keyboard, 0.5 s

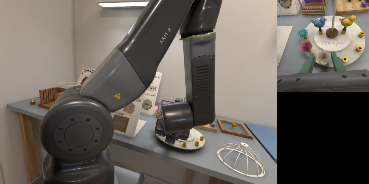R 160 304 507, 21 68 70, 96 0 -29, 44. Base. Camera 1162, 2 25 97, 100 -9 0

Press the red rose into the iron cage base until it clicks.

> d15 r45 s2
